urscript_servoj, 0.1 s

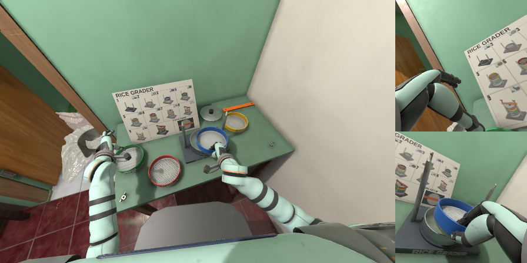R joints 3 26 -41 127 2 -79 97, 385 -99 131, 36 32 -88, 92 -26 28, 0, tips 14 29 104, 18 42 106, 3 42 103. L joints -5 0 10 117 5 -41 38, 470 329 157, 65 -3 -76, -68 -47 -56, 81, tips 13 10 103, 18 -89 104, 3 -90 105. Torso joints 328. Base. Head -5 49. Camera 92 -7 671, 61 -6 -79, -9 -100 0
servoj([0.0549, 0.4563, -0.7193, 2.2247, 0.0332, -1.3763, 1.6931]) # right
rq_move(255) # right
set_thumb([0.014, 0.029, 0.104]) # right
set_index([0.018, 0.042, 0.106]) # right
set_middle([0.003, 0.042, 0.103]) # right
servoj([-0.0853, -0.0001, 0.1776, 2.0398, 0.0862, -0.7239, 0.6563]) # left
rq_move(0) # left
set_thumb([0.013, 0.010, 0.103]) # left
set_index([0.018, -0.089, 0.104]) # left
set_middle([0.003, -0.090, 0.105]) # left
set_torso([0.328])
set_base([0.000, 0.000, 0.0000])
set_head([-0.0949, 0.8639])

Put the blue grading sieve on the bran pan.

servoj([0.1732, 0.4086, -0.7057, 2.1077, 0.1245, -1.3413, 1.6465]) # right
set_thumb([0.015, 0.044, 0.098]) # right
set_index([0.017, 0.032, 0.102]) # right
set_middle([0.003, 0.041, 0.103]) # right
servoj([-0.0868, 0.0004, 0.1771, 2.0403, 0.0869, -0.7226, 0.6560]) # left
set_middle([0.003, -0.089, 0.105]) # left
set_base([0.000, 0.000, -0.0001])
